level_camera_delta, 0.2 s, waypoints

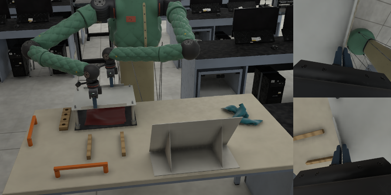R -314 872 1601, 0 100 0, -12 0 99, 5. L -247 870 1876, 0 100 0, -12 0 99, 5. Base. Camera 1029, -1 46 89, 100 2 0

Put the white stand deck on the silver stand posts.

R500501500500500500496 L500500500500500500495 B500500500
